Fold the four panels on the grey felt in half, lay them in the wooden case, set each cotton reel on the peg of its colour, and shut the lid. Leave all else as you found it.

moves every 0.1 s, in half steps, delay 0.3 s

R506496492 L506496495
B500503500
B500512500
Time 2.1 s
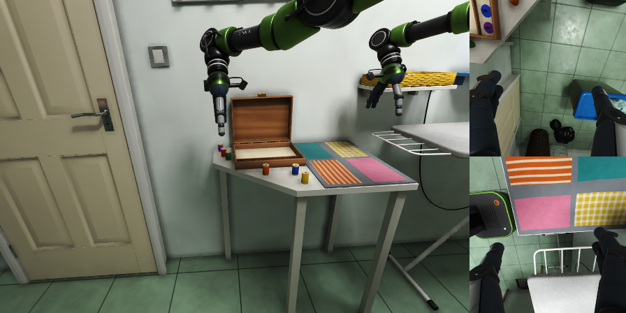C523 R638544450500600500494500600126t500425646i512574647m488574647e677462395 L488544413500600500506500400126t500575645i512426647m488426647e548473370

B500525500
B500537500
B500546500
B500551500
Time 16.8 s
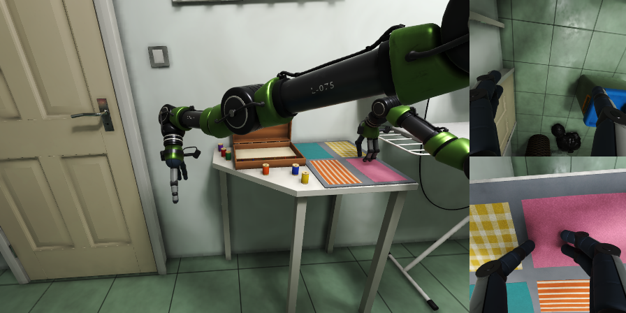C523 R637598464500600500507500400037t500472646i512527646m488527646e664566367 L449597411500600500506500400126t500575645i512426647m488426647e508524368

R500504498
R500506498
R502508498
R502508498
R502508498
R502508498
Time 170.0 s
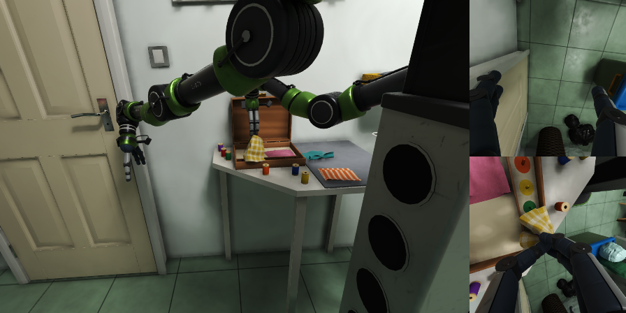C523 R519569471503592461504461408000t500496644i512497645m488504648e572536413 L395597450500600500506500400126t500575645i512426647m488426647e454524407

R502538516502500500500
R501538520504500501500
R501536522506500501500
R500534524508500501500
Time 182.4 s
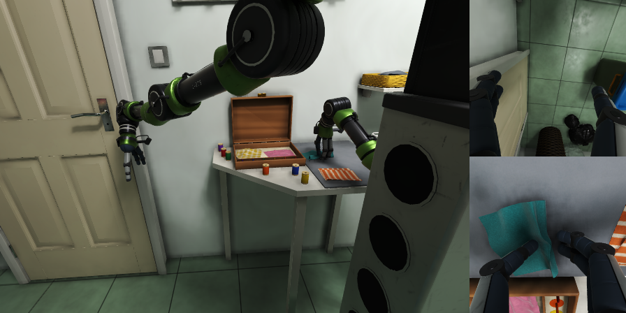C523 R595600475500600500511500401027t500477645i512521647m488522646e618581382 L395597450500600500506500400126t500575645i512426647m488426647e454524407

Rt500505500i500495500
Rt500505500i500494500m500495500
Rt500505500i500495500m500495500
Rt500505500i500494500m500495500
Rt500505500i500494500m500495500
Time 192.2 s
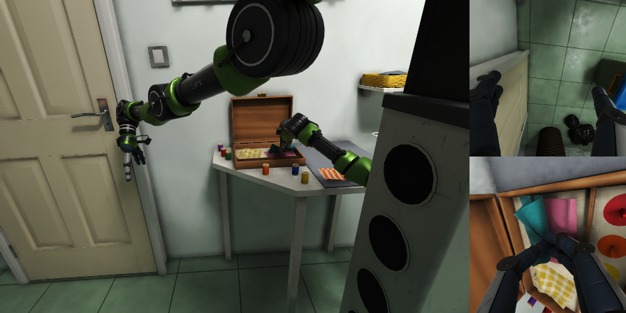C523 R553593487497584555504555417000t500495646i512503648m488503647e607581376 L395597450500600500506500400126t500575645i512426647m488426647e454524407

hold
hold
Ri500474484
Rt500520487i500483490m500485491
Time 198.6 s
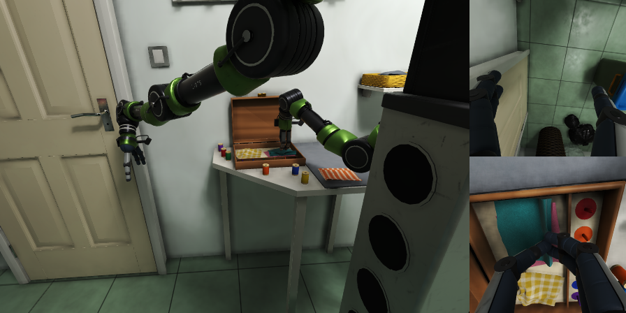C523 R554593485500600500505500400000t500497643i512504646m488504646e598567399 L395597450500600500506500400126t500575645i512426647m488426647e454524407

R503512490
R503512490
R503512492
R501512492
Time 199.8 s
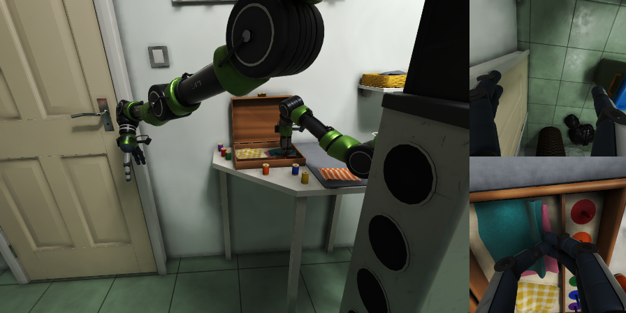C523 R555599482500600500505500400000t500499641i512502645m488503645e599570395 L395597450500600500506500400126t500575645i512426647m488426647e454524407

hold
R502488500t500516490i500485492m500485492
R502476500t500502498i500498497m500498497
R502460502t500484504i500514502m500514502
R502450500t500477505i500518502m500519502
R506442499t500478505i500518503m500518503
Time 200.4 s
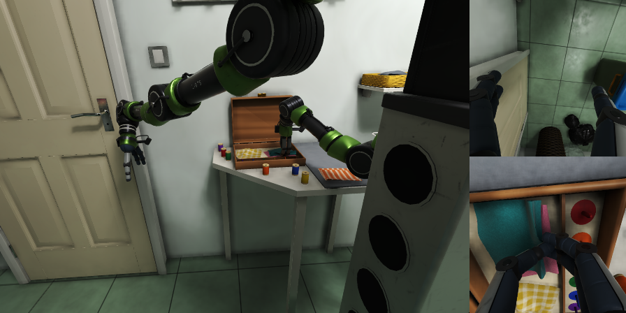C523 R555598482500600500505500400000t500501640i512501644m488501644e599570395 L395597450500600500506500400126t500575645i512426647m488426647e454524407

R510440497502500498500
R517442496504500499500
R523446493506500499500
R527456492508500501500m500501500
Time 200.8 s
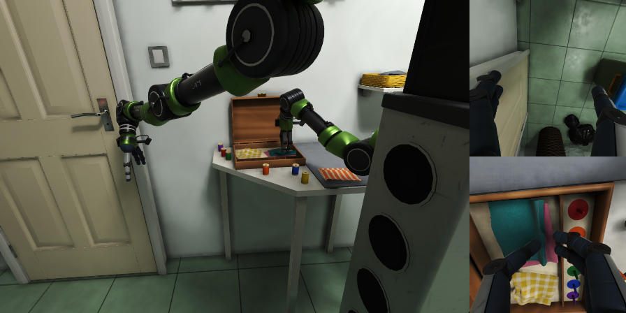C523 R555591483500600500505500400021t500480645i512518646m488519646e598569397 L395597450500600500506500400126t500575645i512426647m488426647e454524407

R525466492
R519478495504500501500
hold
hold
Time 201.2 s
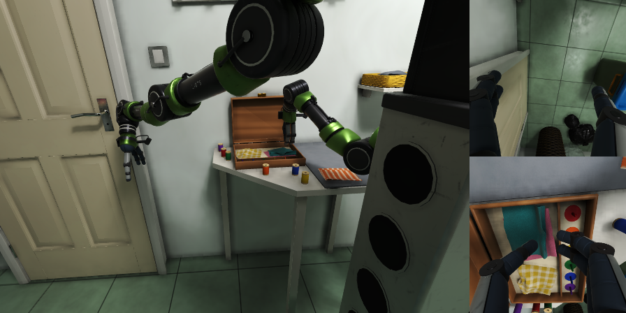C523 R558582482500600504505504400027t500477646i512521647m488522647e598569398 L395597450500600500506500400126t500575645i512426647m488426647e454524407

hold
hold
R511498492502502500500t500501500m500499500
R521498483
R537498469500504500500
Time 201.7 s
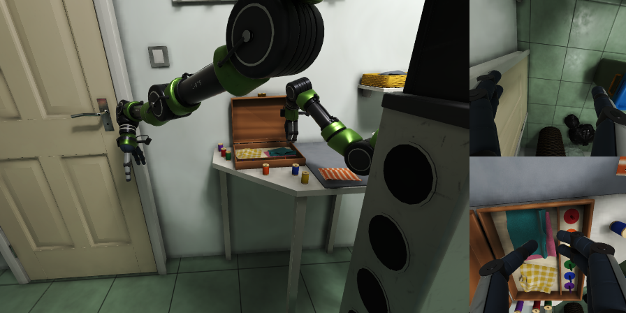C523 R560581482500600505505505400027t500477646i512521647m488522647e599569397 L395597450500600500506500400126t500575645i512426647m488426647e454524407

R549500457
R561498444498504502500
R568500435498506502500
R571498428498508500500
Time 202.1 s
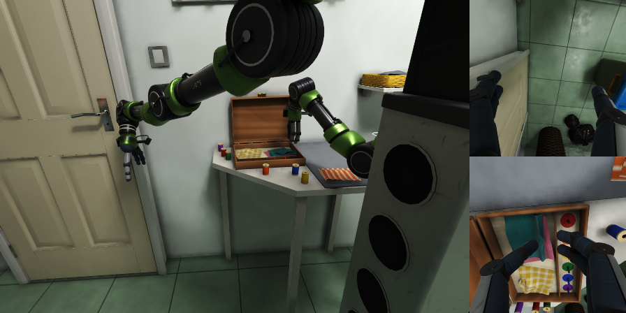C523 R563580479500600505503505400026t500478645i512521647m488521647e601571396 L395597450500600500506500400126t500575645i512426647m488426647e454524407

R570500423498508500500
R566502419496508499500
R563506418496506499500
R561510416496506499500
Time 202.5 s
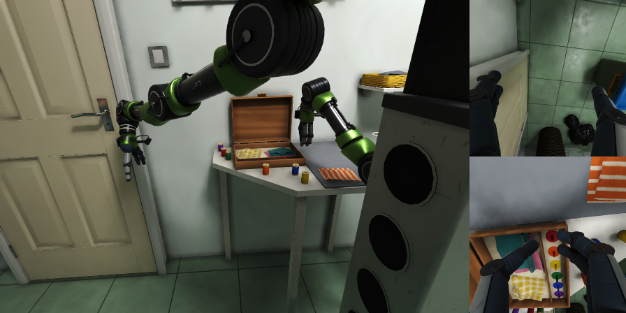C523 R573580469500600505500505400026t500478645i512521647m488521647e606576389 L395597450500600500506500400126t500575645i512426647m488426647e454524407

R557514413496506499500
R553518413494508499500
R550520410494508499500
R546524410496508499500
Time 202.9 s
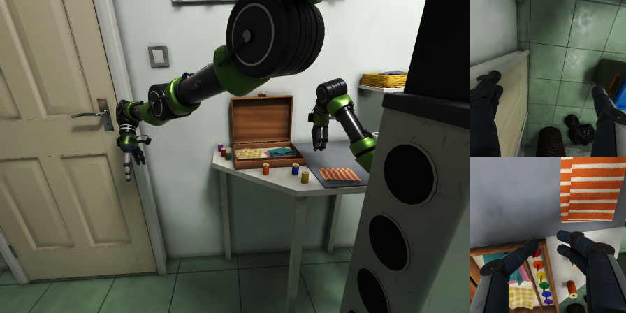C523 R583582456500600503496503400026t500478645i512521647m488521647e613581379 L395597450500600500506500400126t500575645i512426647m488426647e454524407

R541528411498506500500
R537530416500506500500
R531530426500506500500
R523526441
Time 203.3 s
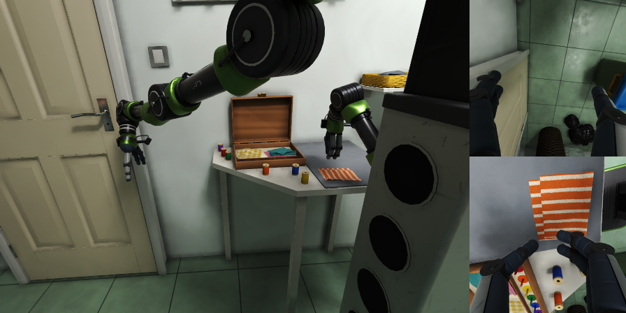C523 R590584444500600501492501400026t500478645i512521647m488521647e619585367 L395597450500600500506500400126t500575645i512426647m488426647e454524407

R517522456
R508514473
hold
hold
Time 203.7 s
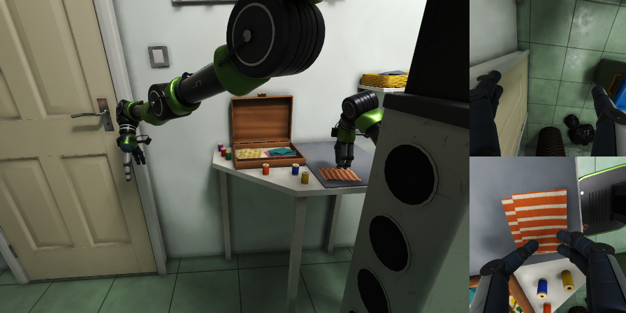C523 R596590430500600501489501401026t500478645i512521647m488521647e626586353 L395597449500600500506500400126t500575645i512426647m488426647e454524407

hold
hold
hold
R502500498
hold
R502502498
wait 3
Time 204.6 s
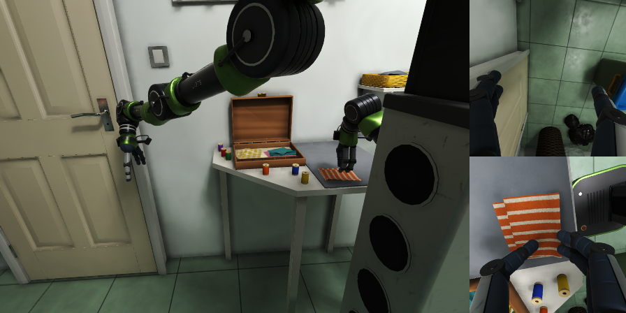C523 R596591428500600501489501401026t500478645i512521647m488521647e628586349 L395597450500600500506500400126t500575645i512426647m488426647e454524407

R503500494
R503504490
R504508486498502500500
R505512482
R503516482
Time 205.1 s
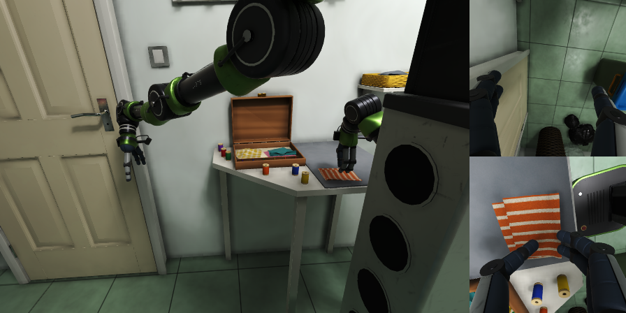C523 R596592428500600501489501401026t500478645i512521647m488521647e628586348 L395597450500600500506500400126t500575645i512426647m488426647e454524407

R503518482
R503522482
R504522484
R504524488
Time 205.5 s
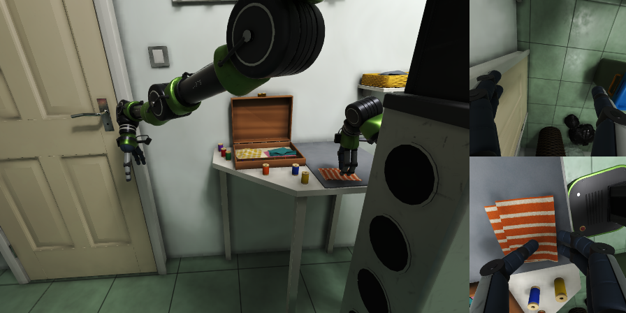C523 R597593426500600500488500401026t500478645i512521647m488521647e630586346 L395597450500600500506500400126t500575645i512426647m488426647e454524407

R503524490
R501520494
R501516496
hold
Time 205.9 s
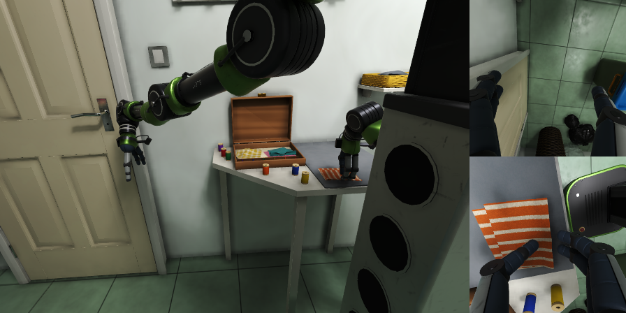C523 R597597423500600500488500401026t500478645i512521647m488521647e632586342 L395597450500600500506500400126t500575645i512426647m488426647e454524407

R502504498
hold
hold
hold
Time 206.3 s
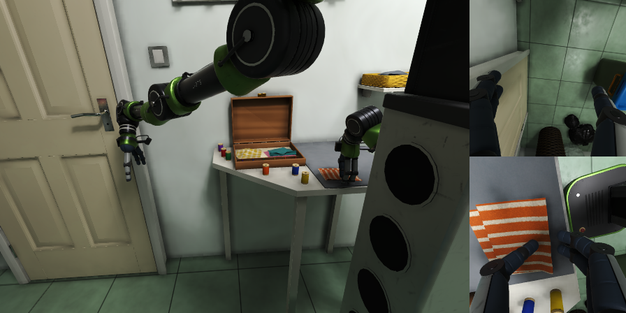C523 R597600423500600500488500401026t500478645i512521647m488521647e633586340 L395597450500600500506500400126t500575645i512426647m488426647e454524407

Ri500485497m500484496
Ri500480492m500480492
Ri500480492m500480492
Ri500481490m500482490
Ri500485490m500485490
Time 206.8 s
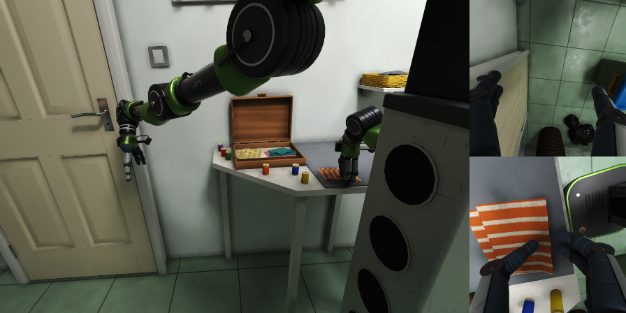C523 R597600423500600500488500401026t500478645i512521647m488520647e633586340 L395597450500600500506500400126t500575645i512426647m488426647e454524407

Ri500489491m500489491
Ri500493492m500493492
Ri500496494m500496494
hold
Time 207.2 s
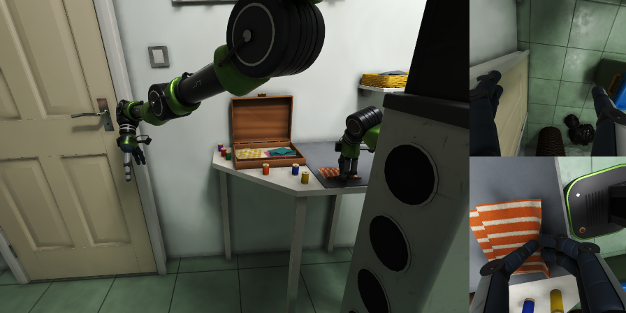C523 R597600423500600500488500401000t500478645i512494636m488494635e633586340 L395597450500600500506500400126t500575645i512426647m488426647e454524407

hold
hold
Rt500497500i500532519m500537520
R500496498500498500500m500532520
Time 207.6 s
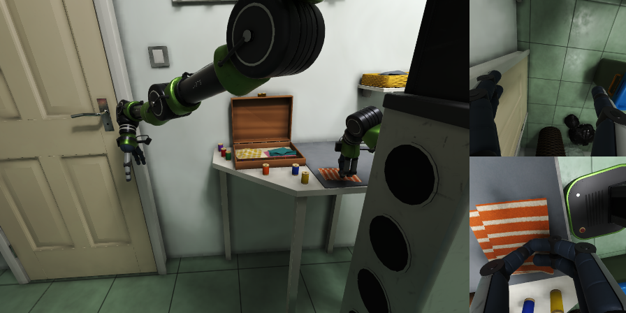C523 R597600423500600500488500401000t500478645i512487627m488487627e633586340 L395597450500600500506500400126t500575645i512426647m488426647e454524407

R502494498i500532515m500532515
R502490500
R502492502
R501494506
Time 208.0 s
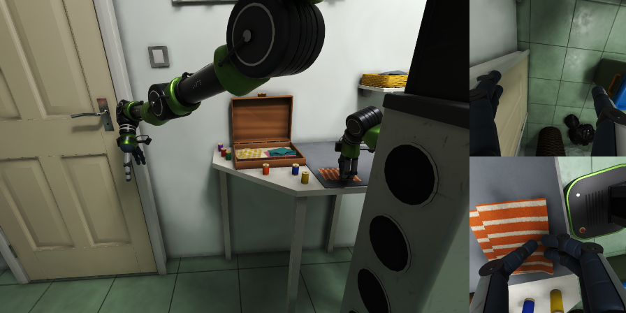C523 R597600423500600500488500401015t500476646i512507642m488509642e633586340 L395597450500600500506500400126t500575645i512426647m488426647e454524407

R501498506
R503500507
R503504505
R502506502
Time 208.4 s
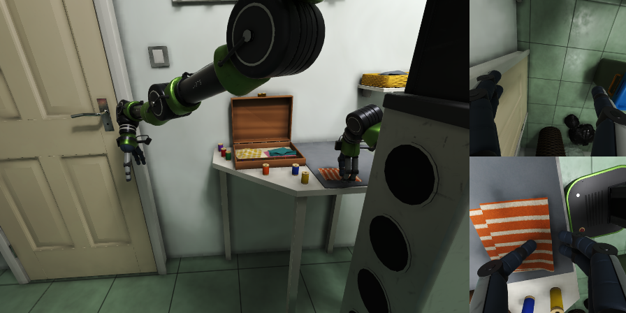C523 R597599423500600500489500401031t500475646i512523646m488523646e633586341 L395597450500600500506500400126t500575645i512426647m488426647e454524407

R502506498
R502506498
hold
hold
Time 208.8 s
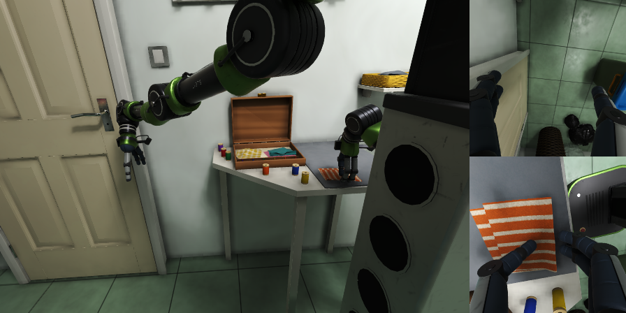C523 R597599424500600500489500401031t500475646i512523646m488524646e632586341 L395597450500600500506500400126t500575645i512426647m488426647e454524407

hold
hold
R500500498
R500502498
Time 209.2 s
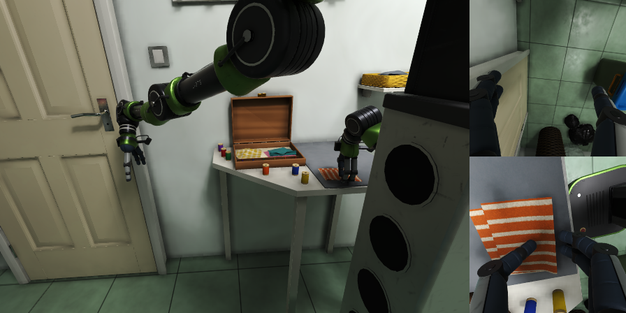C523 R597600424500600500489500401031t500475646i512523646m488524646e633586341 L395597450500600500506500400126t500575645i512426647m488426647e454524407

R500504498
R502504498
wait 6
R502504498t500504500i500496500m500496500
R502504500
R502502502t500504500m500496500
R503502505t500504500i500496500m500496500
R503502505t500504500i500496500m500496500
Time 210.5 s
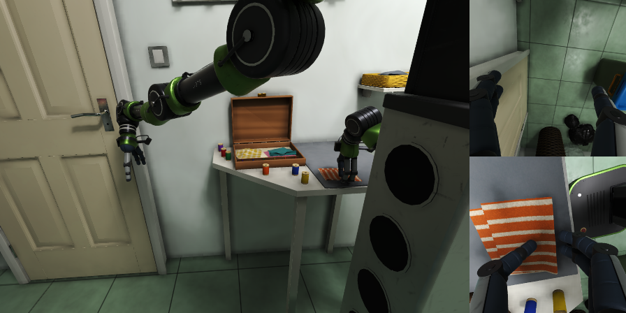C523 R597600424500600500489500401030t500475645i512523646m488523646e633586341 L395597450500600500506500400126t500575645i512426647m488426647e454524407

R503504507t500504500m500496500
R503502507t500504500i500496500m500496500
R503502507t500504500i500496500m500496500
R503502507t500504500m500496500
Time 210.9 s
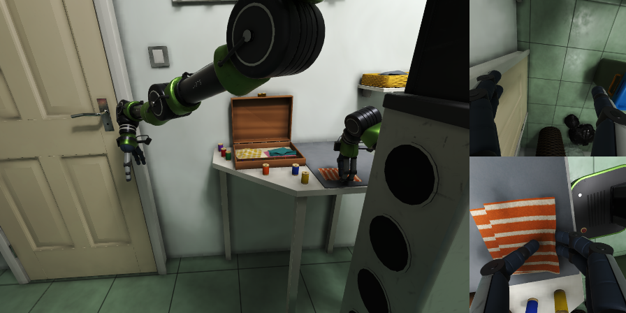C523 R597600425500600500489500401021t500480645i512518646m488518646e632586341 L395597450500600500506500400126t500575645i512426647m488426647e454524407

Rt500504500i500496500m500496500
R501504506i500496500m500496500
R501502506t500503500i500496500m500496500
R503502507t500503500i500496500m500496500
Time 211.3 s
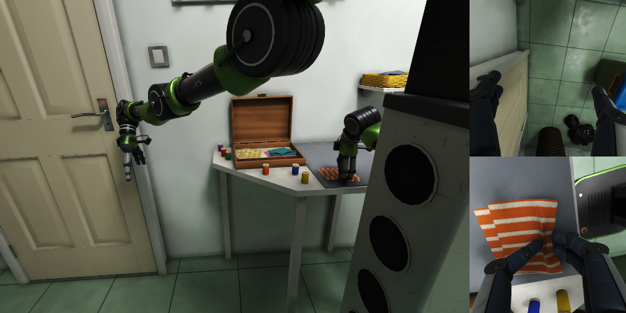C523 R597600427500600500489500401012t500484645i512514646m488514646e632586342 L395597450500600500506500400126t500575645i512426647m488426647e454524407

R503502507t500503501i500496500m500496500
R503504507t500503501i500496500m500495500
R503504507t500503501i500495500m500495500
Rt500503501i500495500m500495500
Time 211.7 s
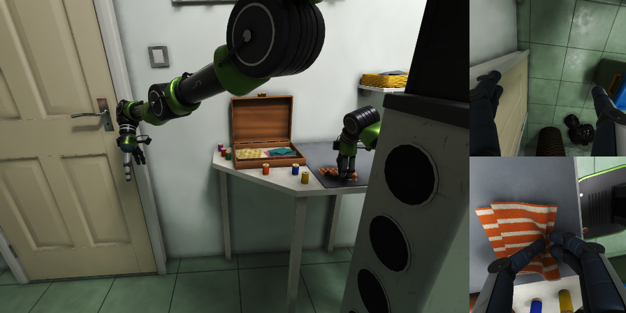C523 R597600428500600500489500401004t500488645i512510646m488510646e631586343 L395597450500600500506500400126t500575645i512426647m488426647e454524407

Rt500504501i500494500m500494500
Rt500505500i500493499m500493499
R502506502t500506497i500493497m500492497
Rt500518490i500483492m500482492
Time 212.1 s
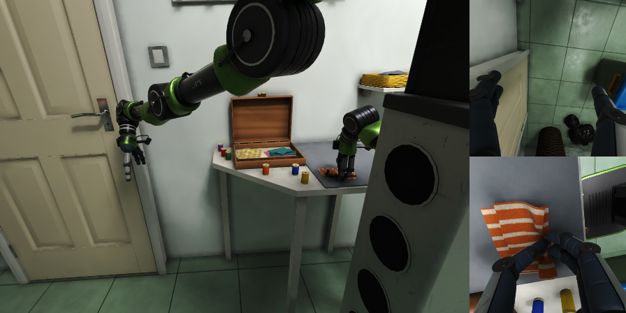C523 R597600429500600500489500401000t500492645i512507647m488508647e630586344 L395597449500600500506500400126t500575645i512426647m488426647e454524407

Rt500528482i500475486m500474486
Rt500531480i500473485m500473485
R502500498
R502496500i500474485
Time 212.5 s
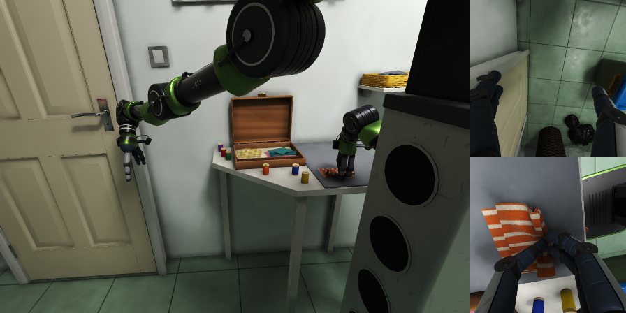C523 R597600429500600500489500401000t500493646i512506648m488506648e630586345 L395597449500600500506500400126t500575645i512426647m488426647e454524407

R502492502
R503480507502498500500t500530481
R503468510
R502454514
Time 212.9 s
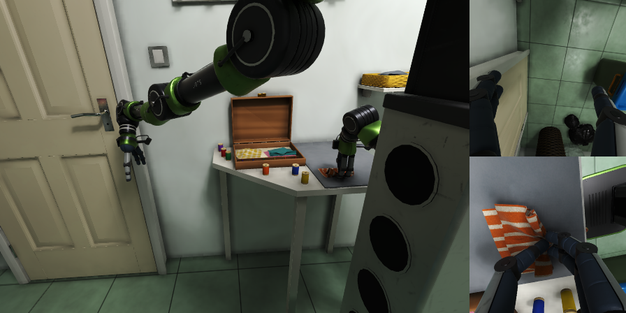C523 R597600429500600500489500401000t500494645i512505648m488505648e630586345 L395597449500600500506500400126t500575645i512426647m488426647e454524407

R501444520500496500500
R498436526
R498434530502494500500
R495434534
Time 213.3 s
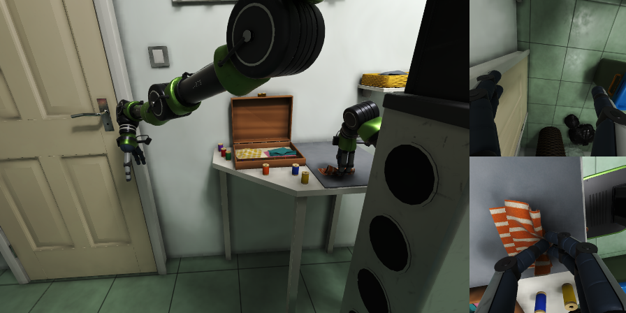C523 R598596431500600500490500401000t500494645i512505647m488505648e629586348 L395597450500600500506500400126t500575645i512426647m488426647e454524407

R495436536506494501500
R492438541506494501500
R489444545508494501500
R485450548508494501500
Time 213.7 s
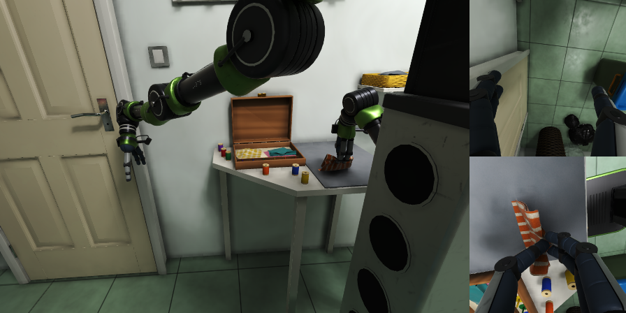C523 R597587435500600501492501400000t500494645i512505647m488505648e624586358 L395597450500600500506500400126t500575645i512426647m488426647e454524407

R478454551508494501500
R472460553506494501500
R464464551506494501500
R459470548506496501500
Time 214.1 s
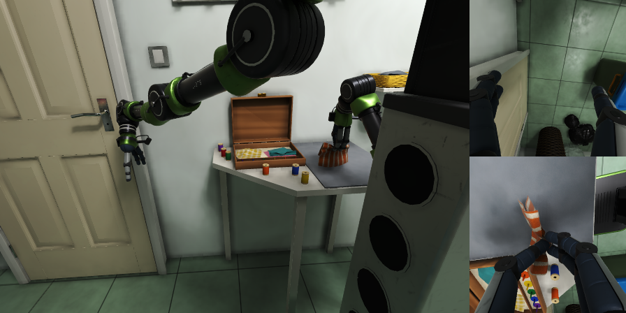C523 R595577443500600504495504400000t500494645i512505647m488505648e619584369 L395597450500600500506500400126t500575645i512426647m488426647e454524407

R455472548506496501500
R451476545506496501500
R447480545
R445484542506498501500
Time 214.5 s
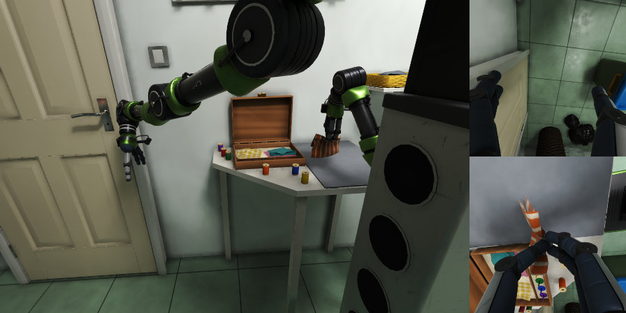C523 R590571452499600508499508400000t500494645i512505647m488505648e614581378 L395597450500600500506500400126t500575645i512426647m488426647e454524407

R445488542
R452492535504498501500
R461496529504498501500
R475498517
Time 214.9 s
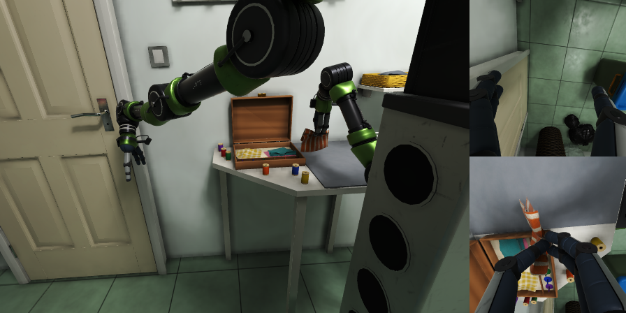C523 R581567459499599510500510401000t500494645i512505647m488505648e609578385 L395597450500600500506500400126t500575645i512426647m488426647e454524407

hold
hold
hold
R502498498
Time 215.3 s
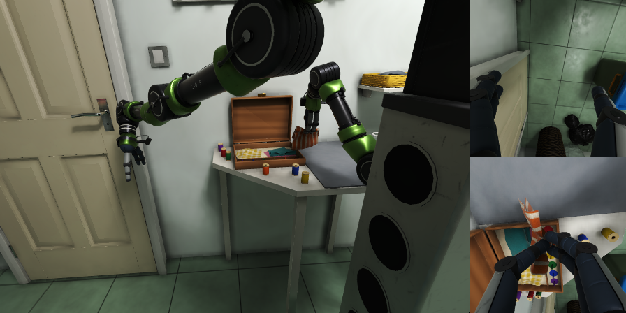C523 R574567465499599512501512401000t500494645i512505647m488505648e605575389 L395597450500600500506500400126t500575645i512426647m488426647e454524407

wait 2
R493498503
R483498508
R467498515500498500500
R456498522
R441498528502498498500
